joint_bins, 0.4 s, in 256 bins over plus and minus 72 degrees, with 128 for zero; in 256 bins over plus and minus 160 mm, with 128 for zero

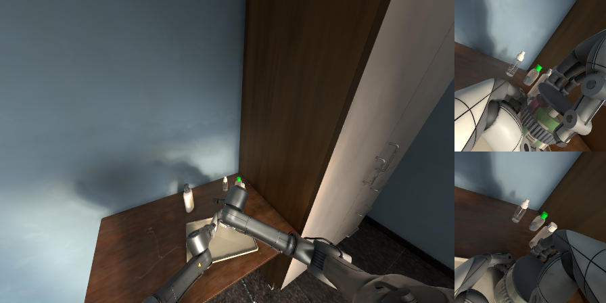R joints 25 32 -37 107 6 -95 75, 630 -256 103, 0 2 -100, 85 -52 -1, 82, tips 11 2 134, 25 100 135, 6 100 135, -12 100 131. L joints 36 -4 -56 46 -19 7 124, 630 -256 45, -10 -93 -34, -99 11 0, 61, tips 12 -12 134, 25 -88 135, 7 -90 135, -11 -88 131. Torso joints 787. Base. Camera 141 -33 742, 82 -30 -48, -35 -94 0

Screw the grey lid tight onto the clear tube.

129 153 124 133 170 175 69 200 128 129 128 128 128 128 128 128 128 128 128 128 128 128 128 128 128 128 128 113 128 127 128 128 128 128 128 128 128 128 128 128 128 128 128 128
